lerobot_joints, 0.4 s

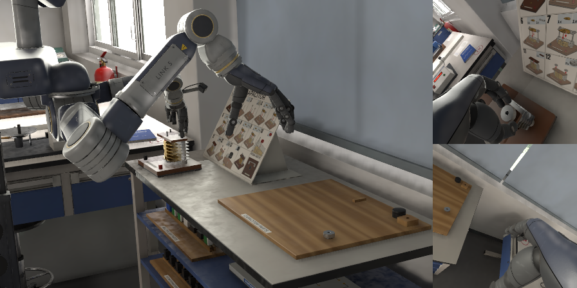R joints 90 91 -48 93 82 -97 14, 401 -491 359, 0 0 -100, 97 -26 0, 96, tips 15 -12 123, 21 106 124, 4 106 125, -13 107 122, -28 104 102. L joints 56 78 -78 69 38 -87 75, 580 487 138, 0 0 -100, -41 -91 0, 32, tips 15 -23 125, 24 -70 125, 7 -71 125, -10 -40 65, -21 -39 58. Torso joints 616. Base. Camera -169 -1663 651, 37 90 -24, 92 -39 -5
{"right_j1.pos": 90.3, "right_j2.pos": 90.8, "right_j3.pos": -47.7, "right_j4.pos": 92.6, "right_j5.pos": 81.9, "right_j6.pos": -96.5, "right_j7.pos": 13.8, "right_grip.pos": 100, "right_thumb_x.pos": 15.0, "right_thumb_y.pos": -12.1, "right_thumb_z.pos": 123.1, "right_index_x.pos": 21.1, "right_index_y.pos": 105.7, "right_index_z.pos": 124.2, "right_middle_x.pos": 4.0, "right_middle_y.pos": 106.3, "right_middle_z.pos": 125.3, "right_ring_x.pos": -12.5, "right_ring_y.pos": 106.7, "right_ring_z.pos": 121.6, "right_little_x.pos": -28.1, "right_little_y.pos": 104.4, "right_little_z.pos": 102.2, "left_j1.pos": 56.0, "left_j2.pos": 77.7, "left_j3.pos": -78.0, "left_j4.pos": 68.6, "left_j5.pos": 38.3, "left_j6.pos": -86.6, "left_j7.pos": 75.3, "left_grip.pos": 33, "left_thumb_x.pos": 15.3, "left_thumb_y.pos": -23.1, "left_thumb_z.pos": 124.7, "left_index_x.pos": 24.3, "left_index_y.pos": -69.7, "left_index_z.pos": 125.4, "left_middle_x.pos": 6.6, "left_middle_y.pos": -70.5, "left_middle_z.pos": 125.2, "left_ring_x.pos": -9.9, "left_ring_y.pos": -40.2, "left_ring_z.pos": 65.4, "left_little_x.pos": -21.2, "left_little_y.pos": -38.8, "left_little_z.pos": 57.9, "t1.pos": 615.6, "forward.pos": 0.0, "left.pos": 0.0, "turn_left.pos": 0.0}

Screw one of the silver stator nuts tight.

{"right_j1.pos": 90.5, "right_j2.pos": 90.8, "right_j3.pos": -47.6, "right_j4.pos": 92.8, "right_j5.pos": 82.1, "right_j6.pos": -96.6, "right_j7.pos": 13.9, "right_grip.pos": 100, "right_thumb_x.pos": 14.9, "right_thumb_y.pos": -12.0, "right_thumb_z.pos": 123.1, "right_index_x.pos": 21.1, "right_index_y.pos": 105.6, "right_index_z.pos": 124.2, "right_middle_x.pos": 3.9, "right_middle_y.pos": 106.3, "right_middle_z.pos": 125.3, "right_ring_x.pos": -12.6, "right_ring_y.pos": 106.7, "right_ring_z.pos": 121.6, "right_little_x.pos": -28.2, "right_little_y.pos": 104.3, "right_little_z.pos": 102.2, "left_j1.pos": 42.4, "left_j2.pos": 79.7, "left_j3.pos": -75.1, "left_j4.pos": 50.4, "left_j5.pos": 36.0, "left_j6.pos": -102.5, "left_j7.pos": 98.8, "left_grip.pos": 34, "left_thumb_x.pos": 15.7, "left_thumb_y.pos": -23.7, "left_thumb_z.pos": 124.7, "left_index_x.pos": 23.3, "left_index_y.pos": -70.7, "left_index_z.pos": 125.4, "left_middle_x.pos": 6.7, "left_middle_y.pos": -70.6, "left_middle_z.pos": 125.2, "left_ring_x.pos": -9.9, "left_ring_y.pos": -40.4, "left_ring_z.pos": 66.0, "left_little_x.pos": -21.2, "left_little_y.pos": -38.8, "left_little_z.pos": 59.9, "t1.pos": 615.7, "forward.pos": 0.0, "left.pos": 0.0, "turn_left.pos": 0.0}
